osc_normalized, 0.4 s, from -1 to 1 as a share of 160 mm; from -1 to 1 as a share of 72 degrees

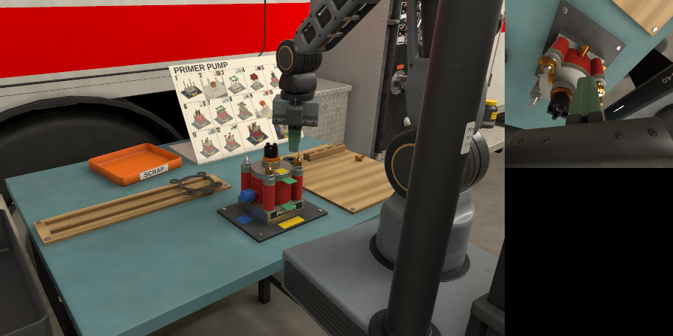R 389 28 154, 0 0 -100, -64 -76 0, 0. Base. Camera -316 539 466, 80 -46 -39, -49 -87 1

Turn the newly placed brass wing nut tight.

[-0.075, 0.023, -0.007, 0.001, 0.000, 0.014, 0.66, 0.000, 0.000, 0.000]
